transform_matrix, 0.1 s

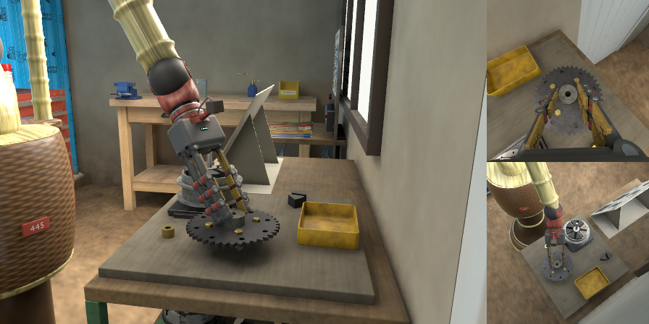R 627 117 92, 58 -12 -80, -21 -98 0, 42. Base. Camera 1004 -463 353, -50 83 -25, 85 52 0
matrix: 0.785 -0.208 0.583 0.627 -0.169 -0.978 -0.121 0.117 0.595 -0.004 -0.804 0.092; gripper: 0.042
base: 0.000 0.000 0.000

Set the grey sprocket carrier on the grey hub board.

matrix: 0.783 -0.208 0.586 0.626 -0.169 -0.978 -0.121 0.118 0.598 -0.004 -0.801 0.095; gripper: 0.029
